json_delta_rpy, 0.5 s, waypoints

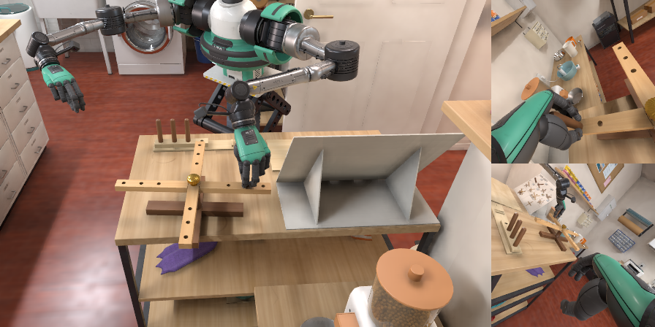R 633 -141 154, 6 34 -94, 17 93 34, 44, tips 15 17 125, 24 77 125, 6 77 125, -10 40 66, -21 39 59. L 537 449 115, 0 2 -100, -51 -86 -2, 11, tips 15 -32 125, 24 -57 126, 6 -58 125, -10 -40 65, -22 -40 59. Base. Camera 1160 911 757, -64 -48 -61, -62 79 3

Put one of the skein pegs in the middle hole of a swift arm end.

{"right": {"position": {"x": 0.0, "y": 0.1, "z": -0.1}, "thumb": {"thumb_x": 0.2, "thumb_y": 0.0, "thumb_z": 0.0}, "index": {"index_x": 0.2, "index_y": 0.1, "index_z": 0.0}, "middle": {"middle_x": 0.0, "middle_y": 0.4, "middle_z": -0.1}, "ring": {"ring_x": 0.0, "ring_y": -0.1, "ring_z": -0.3}, "little": {"little_x": -0.2, "little_y": 0.5, "little_z": -0.2}}, "left": {"position": {"x": 0.0, "y": -0.1, "z": -0.1}, "grip": 0.18, "thumb": {"thumb_x": -0.4, "thumb_y": 4.0, "thumb_z": 0.2}, "index": {"index_x": 0.1, "index_y": -3.8, "index_z": 0.0}, "middle": {"middle_x": 0.0, "middle_y": -3.9, "middle_z": 0.1}, "ring": {"ring_x": 0.0, "ring_y": 0.0, "ring_z": -0.4}, "little": {"little_x": 0.3, "little_y": 0.0, "little_z": -0.4}}}
